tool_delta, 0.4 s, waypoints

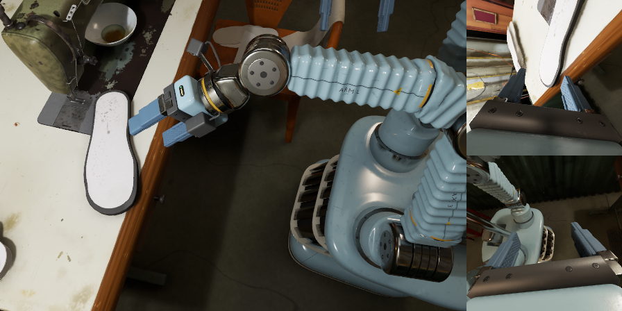R 227 434 455, -1 68 -74, -99 7 9, 94. L -130 483 256, -81 56 -18, 55 83 13, 67. Camera 1351, 1 92 40, 100 -1 0

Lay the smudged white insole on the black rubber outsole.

R500500500500500500500 L499495494500500500527
